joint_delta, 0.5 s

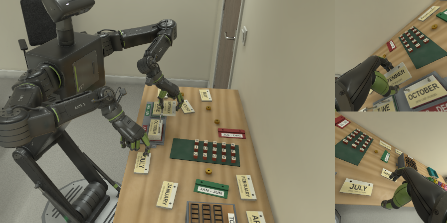R joints 106 61 -104 135 59 -75 79, 418 -197 146, -1 1 -100, 100 0 -1, 72, tips 15 3 125, 24 90 126, 7 90 125, -10 40 66, -22 39 59. L joints 102 42 -105 132 57 -92 112, 416 151 121, 0 0 -100, -94 -35 0, 51, tips 15 -13 124, 24 -79 125, 6 -80 125, -10 -42 56, -22 -42 51. Torso joints 419. Base. Camera 830 -966 880, -30 78 -55, 93 37 3

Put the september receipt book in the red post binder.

R501500501500502499500501t500500500i500501500m500500500r500500499l500500500 L475347518508531429638485t501485498i500509499m500507499r500500500l501501501 T499 B500500500
